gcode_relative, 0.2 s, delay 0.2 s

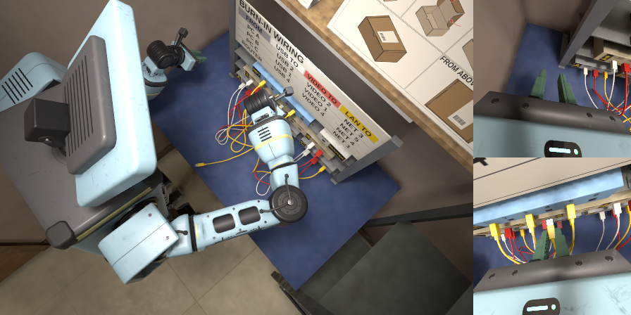R 572 -128 214, 50 0 -87, -1 -100 -1, 13. L 513 244 185, 72 0 -70, -1 -100 0, 24. Base. Camera 161 -379 1166, 19 21 -96, 76 -65 0

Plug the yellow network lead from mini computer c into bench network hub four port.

T1 G91 G1 X5.1 Y0.1 Z-0.3 A0.0 B0.0 C0.0 S0.0
